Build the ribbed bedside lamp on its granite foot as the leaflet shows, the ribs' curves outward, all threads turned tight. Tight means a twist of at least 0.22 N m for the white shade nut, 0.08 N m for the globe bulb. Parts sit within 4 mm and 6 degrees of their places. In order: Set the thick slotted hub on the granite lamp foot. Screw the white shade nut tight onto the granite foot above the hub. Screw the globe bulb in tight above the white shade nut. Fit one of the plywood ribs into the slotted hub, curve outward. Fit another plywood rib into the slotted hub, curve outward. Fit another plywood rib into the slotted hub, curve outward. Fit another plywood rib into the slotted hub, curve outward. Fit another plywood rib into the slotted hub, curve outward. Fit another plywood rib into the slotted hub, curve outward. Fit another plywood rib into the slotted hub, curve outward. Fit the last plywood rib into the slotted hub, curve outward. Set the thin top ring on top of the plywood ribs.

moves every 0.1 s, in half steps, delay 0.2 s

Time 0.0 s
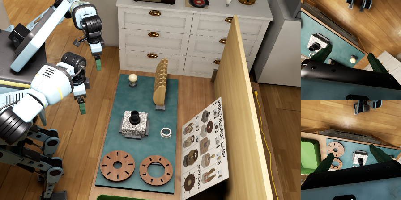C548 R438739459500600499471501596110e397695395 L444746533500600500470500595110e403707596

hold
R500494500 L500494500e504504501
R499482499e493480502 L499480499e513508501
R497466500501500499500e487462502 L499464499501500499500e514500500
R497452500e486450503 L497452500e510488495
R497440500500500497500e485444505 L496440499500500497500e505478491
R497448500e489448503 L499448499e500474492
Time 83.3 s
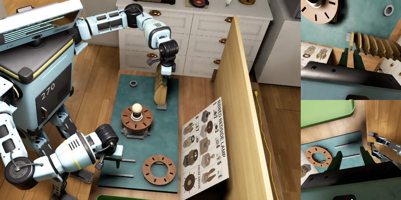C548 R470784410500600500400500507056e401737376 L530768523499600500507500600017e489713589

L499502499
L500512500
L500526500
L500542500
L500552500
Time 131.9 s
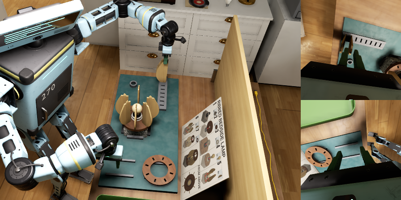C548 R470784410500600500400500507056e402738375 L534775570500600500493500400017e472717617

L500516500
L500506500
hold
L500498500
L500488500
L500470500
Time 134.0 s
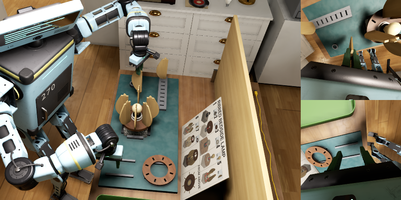C548 R470784410500600500400500507056e402738375 L496758526500600501442501419005e481706602

L483496396500520500500
L500502421500514500500
L508500447
L508500477497502500500
L503500494
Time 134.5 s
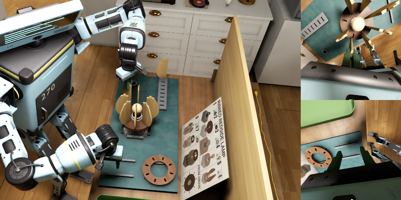C548 R470785410500600500400500507056e402738375 L486756500500600501425501434005e490700578

hold
hold
hold
L501504501
L500508503
L500510503
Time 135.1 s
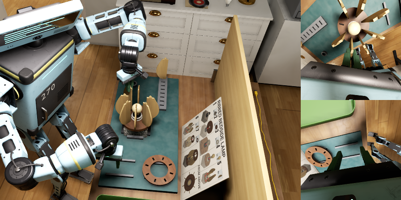C548 R470784410500600500400500507056e401738375 L486757497500600500424500435005e490700575

L500510500
L500510500
L500510500
L500510500
L500510500
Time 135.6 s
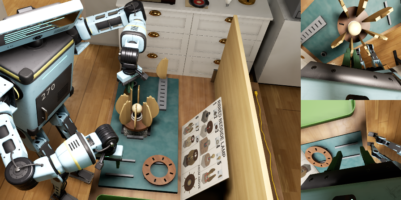C548 R470784410500600500400500507056e401738375 L486759498500600500424500435005e491701575

L500510500
L500508500
hold
L500502500
hold
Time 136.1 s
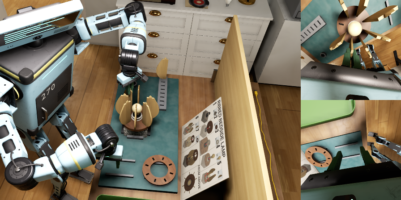C548 R470784410500600500400500507056e401738375 L487762498500600500424500435005e491703575

hold
L500502500500500500512
hold
hold
L500500500
L500492500
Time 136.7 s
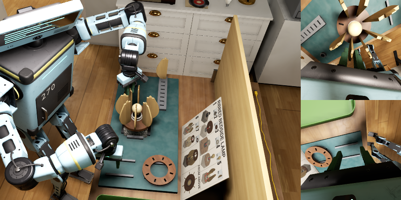C548 R470784410500600500400500507056e402738375 L487762498500600500424500435017e491703575

L500480500
L500458500
L501434501
L507432510500498500500e488466510
L516452526500492500500
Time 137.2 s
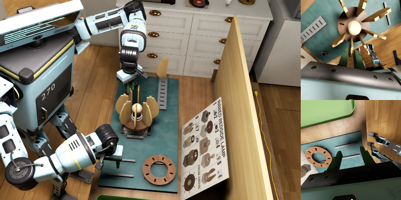C548 R470784410500600500400500507056e402738375 L487755498500600500424500435017e491701575

L530482550500486500500
L543508574500480500500
L552524588501474501500
L557528594501472501500
L555526593501474499500e471524574
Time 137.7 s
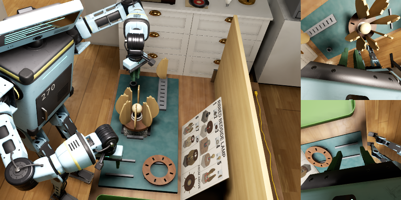C548 R470784410500600500400500507056e402738375 L494749510500600500433500426017e487699585

L555526593501474499500
L554526592500474500500
L555530593500474500500
L557528594501474499500
L555526593501474499500
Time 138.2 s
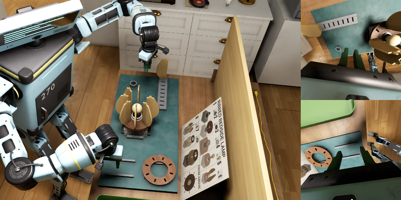C548 R470784410500600500400500507056e401738375 L509756536500600500453500412017e480707605

L554526592500474500500
L555526593500474500500
L557526594501474499500e481512523
L557526592501474499500e484506517
L548522581501476499500
